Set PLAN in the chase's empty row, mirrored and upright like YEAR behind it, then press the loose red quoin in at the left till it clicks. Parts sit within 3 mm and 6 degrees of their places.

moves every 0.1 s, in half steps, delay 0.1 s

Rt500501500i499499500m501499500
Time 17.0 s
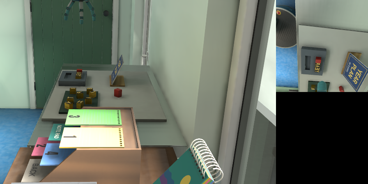C519 R428562707500600500595500468148t500416653i573542653m427542653e398507655

Rt500508501i491495501m509495501
Rt500527506i474485506m523487505
Rt500543506i471483505m523487504
Rt500543503i471483502m521488502
Rt500543497i471483498m515491499
Rt500531493i474485496m511493497
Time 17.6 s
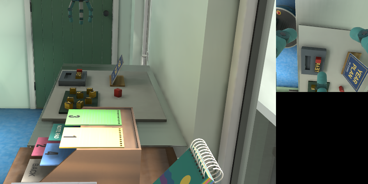C519 R428562707500600500595500468086t500455659i545526658m450529657e398507655

Ri478487496m510495496
Rt500508497i484490497
Ri490494498
hold
hold
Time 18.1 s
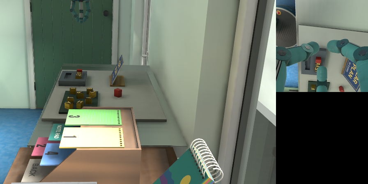C519 R428562707500600500595500468031t500486653i514508653m464521653e398507655

R502502498
R514514488499492496500
R530530475501484492500
R544544458502476489500
R552554447502470488500
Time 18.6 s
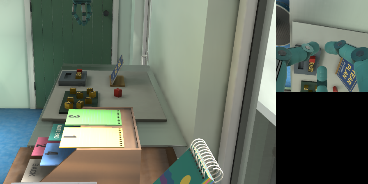C519 R432566703504600501597497476029t500486653i512507653m465520652e399506654

R560560433502464486500
R564564423501458484500
R563564413500452486500
R561562405500446488500
R560558395498442490500
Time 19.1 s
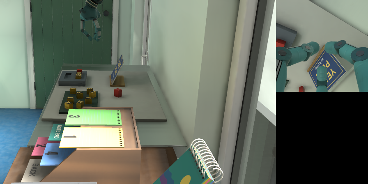C519 R450584681516599507597483518029t500486653i512507653m465520652e405513643

R554554384497438492500
R547548377495436497500
R538542372496438501500
R531534369494438503500
R521528367491440506500
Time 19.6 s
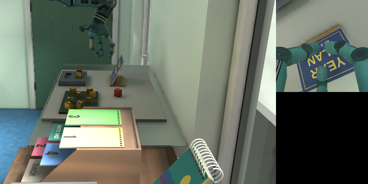C519 R461595651513598512575482564029t500486653i512507653m465520652e408521631

R511520367491444506500
R498514367491448506500
R487510368489454506500
R477506372489460506500
R466502380491468506500
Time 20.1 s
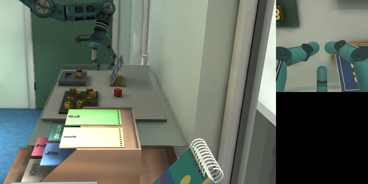C519 R461600615502600508538492592029t500486653i512507653m465520652e404537614

R457500387490474504500
R455500400492478501500
R455500412494482499500
R462500429493486497500
R469500444495490497500
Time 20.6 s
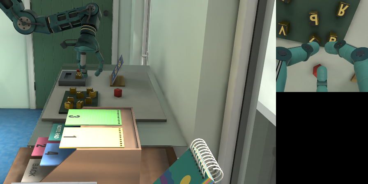C519 R450600588499600502518498598029t500486653i512507653m465520652e390552601

R481500471
R494500491
hold
hold
hold
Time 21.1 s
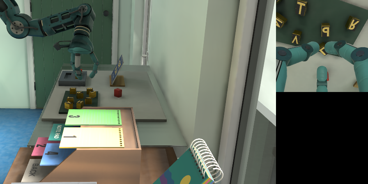C519 R447600582500600500514500599029t500486653i512507653m465520652e385556598

R499514506
R500528510498498502500
R498530511
R499522508
R499512506
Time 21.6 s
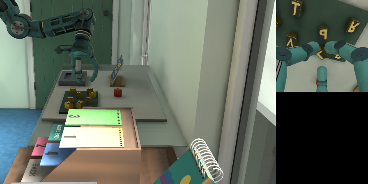C519 R447605584499600499514501599029t500486653i512507653m465520652e385557599

R500504502
hold
hold
R489510496
R480520491
R474528488
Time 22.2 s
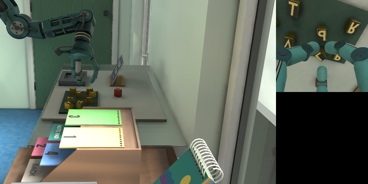C519 R445607584499600500514501599029t500486653i512507653m465520652e382558599

R476532488502500498500
R482530491
R489524496
R496522499
R498524500
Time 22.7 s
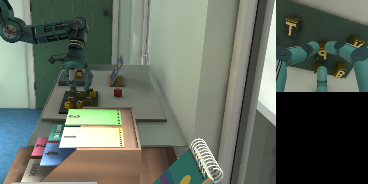C519 R441614582500600500514500599029t500486653i512507653m465520652e377561598

R500520500
R500512500
R500506500
hold
R500500500
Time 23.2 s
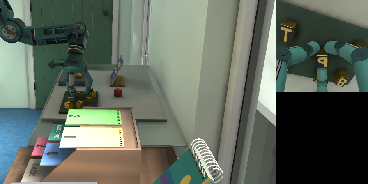C519 R441618582500600500514500599029t500486653i512507653m465520652e377561598

hold
Rt500504500i497498500m508495500
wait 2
Rm506497500
Ri498499499m508495499
Rt500502499i497498499m511494499
Rt500503498i496498498m512493497
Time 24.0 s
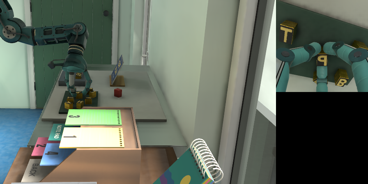C519 R441618582500600500514500599021t500489653i510506653m471517653e377561598

Rt500504497i495497498m513492496
Ri495497497m514492494
Rt500505497i494497497m515491492
hold
hold
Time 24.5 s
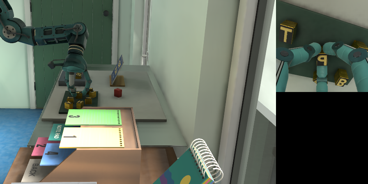C519 R441618582500600500514500599019t500489652i509505653m472516653e377561598

hold
R500490500
R500480500
R500462500
R500450500
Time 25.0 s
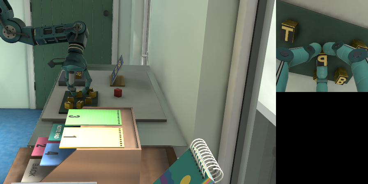C519 R441616582500600500514500599019t500490652i509505653m472516652e377561598

R503452506505510491500
R506466511509520480500
R507480517516530471500
R510488523519536467500
R510492527522544464500
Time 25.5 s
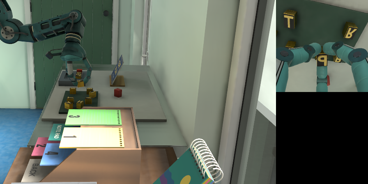C519 R442607584513599505526491596019t500490652i509505653m472516652e375562598

R509496531524550462500
R506500536528556463500
R505500542531560465500
R503498544533566468500
R500498547536570472500
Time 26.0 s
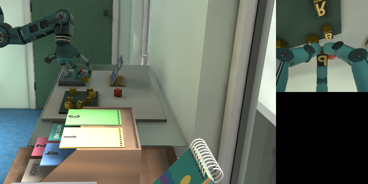C519 R446605595553584511560454565019t500489652i509505653m472516652e361567598

R496496547539574479500
R492496550540576485500
R490496550541578491500
R486496551540580498500
R482494552539578506500
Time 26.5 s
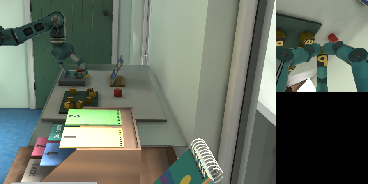C519 R445604606568573496574432502019t500489652i509505653m472516652e356568600

R478492552540578510500
R476490551539578514500
R476490551537578518500
R474490549536578521500
R473492547534576521500
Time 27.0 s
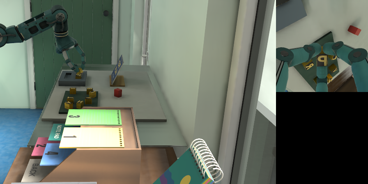C519 R439602620551584479554450432019t500489652i509505653m472516652e359567603

R473492545532574521500
R473492543532572521500
R474494539530570521500
R478498536528566520500
R479502532525560518500
